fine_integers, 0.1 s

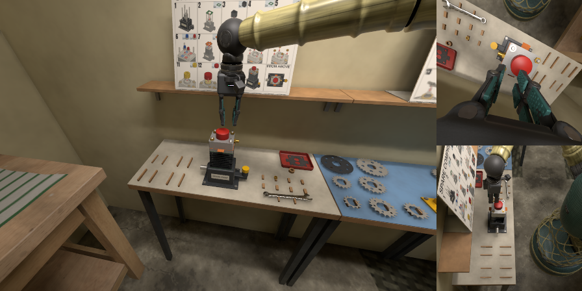R 662 -25 261, 1 1 -100, 1 100 1, 27. Camera 138 1 509, 82 2 -57, 2 -100 0
66155,-2470,26092,129,31343,233,2679

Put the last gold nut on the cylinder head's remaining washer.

63974,-6911,25472,-2478,31258,110,3179
